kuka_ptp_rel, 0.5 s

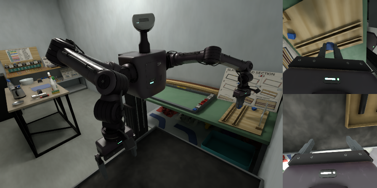R joints -2 123 -8 107 -69 29 111, 387 -477 1041, 0 0 -100, 0 -100 0, 110. L joints 101 -1 118 75 65 18 -9, 515 464 895, 0 0 -100, -41 -91 0, 24. Torso joints 734. Base. Camera 708 -633 1441, -69 60 -40, 68 72 -9

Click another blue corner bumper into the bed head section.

R: PTP_REL {A1 -0.21, A2 0.02, A3 0.12, A4 -0.11, A5 0.05, A6 0.03, A7 0.00}
L: PTP_REL {A1 -1.44, A2 0.12, A3 -8.41, A4 25.52, A5 3.36, A6 -11.46, A7 -20.81}
L: GRIP(0.0)
